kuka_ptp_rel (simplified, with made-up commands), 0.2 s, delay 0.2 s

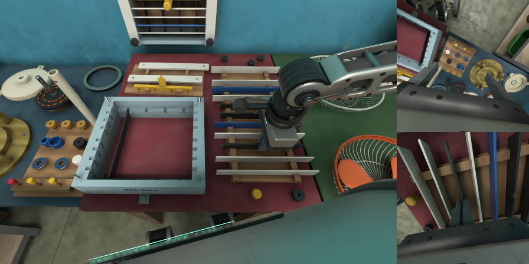R joints 94 65 -118 137 -107 73 -2, 284 -229 34, 0 0 -100, 97 -23 0, 3. L joints 105 77 -76 114 -74 114 -139, 340 350 276, 0 0 -100, 0 100 0, 110. Torso joints 361. Base. Head -13 57. Camera 108 -16 440, 52 -12 -84, -23 -97 0

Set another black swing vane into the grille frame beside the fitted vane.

R: PTP_REL {A1 4.28, A2 -2.07, A3 4.84, A4 0.77, A5 7.88, A6 3.90, A7 -2.19}
R: GRIP(0.2)
L: PTP_REL {A1 -0.04, A2 -0.02, A3 -0.03, A4 -0.09, A5 -0.05, A6 -0.03, A7 -0.07}
